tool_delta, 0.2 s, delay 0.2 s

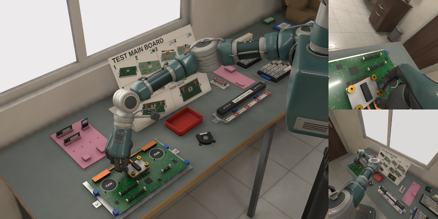R -131 948 887, 2 100 9, -27 9 -96, 17, tips 15 31 125, 23 62 125, 6 62 125, -10 41 63, -22 40 57. Base. Camera 1802, 0 63 78, 100 0 0

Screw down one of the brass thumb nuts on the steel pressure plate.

R501502503499494435501t500500499i500500500m500500500r500499503l500500501 B500500500
